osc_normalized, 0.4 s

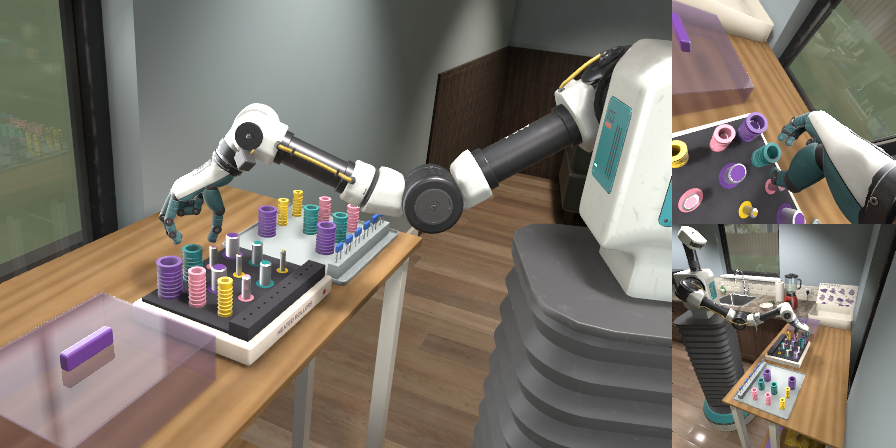R 673 -157 132, 0 0 -100, 97 23 0, 43, tips 15 18 124, 24 76 125, 6 76 126, -10 41 65, -22 39 59. Base. Camera 352 794 601, 7 -91 -40, -99 -11 7

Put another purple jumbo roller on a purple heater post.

[-0.104, -0.490, 0.043, 0.001, -0.005, -0.081, -0.12, 0.001, -0.028, 0.000, 0.000, 0.025, 0.000, 0.000, 0.022, 0.000, 0.002, -0.007, 0.001, 0.000, 0.000, 0.000, 0.000, 0.000, 0.000]
